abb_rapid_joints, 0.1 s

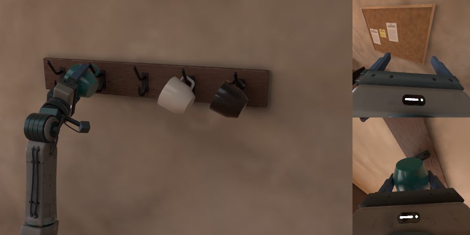R joints 75 1 96 0 -56 -65, 745 -244 1659, 91 -1 41, 37 42 -83, 82. L joints 68 107 129 -106 83 45, 327 518 1610, 91 41 -7, 41 -91 -5, 110. Torso joints 815. Camera -342 -954 1917, 89 35 -28, 36 -93 -1
T_ROB_R: MoveAbsJ [74.6,0.6,95.9,0.0,-56.3,-64.6], vmax, fine, tool0;
T_ROB_R: g_MoveTo 82.4;
T_ROB_L: MoveAbsJ [68.1,107.0,128.9,-106.4,82.6,44.9], vmax, fine, tool0;
T_ROB_L: g_MoveTo 110.0;
Set_torso [814.9];

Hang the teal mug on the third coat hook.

T_ROB_R: MoveAbsJ [78.0,0.8,97.1,0.2,-60.7,-64.6], vmax, fine, tool0;
T_ROB_R: g_MoveTo 72.4;
T_ROB_L: MoveAbsJ [68.2,107.0,129.0,-106.3,82.7,44.8], vmax, fine, tool0;
